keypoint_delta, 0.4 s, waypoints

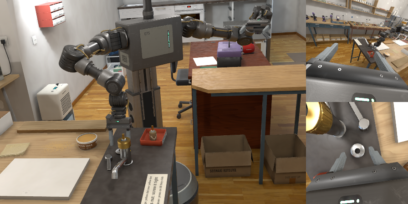R -216 751 1377, -5 95 -30, -98 1 18, 70. L 490 350 1739, -55 17 -82, -83 4 56, 110. Base. Camera 800, -3 37 93, 100 8 0

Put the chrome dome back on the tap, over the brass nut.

R499532502508500502498499493 L500500500 B500500500
